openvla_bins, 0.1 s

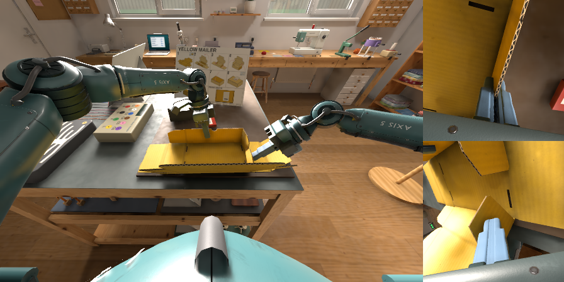R 139 48 450, -70 54 46, 71 51 49, 0. L -17 -27 559, 18 76 62, -2 -63 78, 3. Base. Head 0 42. Camera 408, 0 -75 -67

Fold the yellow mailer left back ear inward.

119 132 128 128 128 128 1 128 128 128 128 128 128 0 128 128 128 128 128
